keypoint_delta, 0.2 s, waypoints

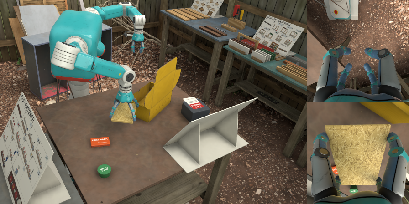R -66 831 1147, 1 100 0, 64 0 -77, 126, tips 0 -81 118, 81 0 118, 0 83 117, -79 0 119. L -38 794 1839, 0 100 -1, -76 1 65, 47, tips 0 30 124, 30 0 123, 0 -30 123, -31 0 123. Base. Camera 1706, 5 55 83, 100 -9 0

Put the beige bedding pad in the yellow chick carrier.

R513493550506499507490502495t500509504i484502506m500482508r521502507 L500500500497500503504500497i500500500m500499500r500500500 B500500500
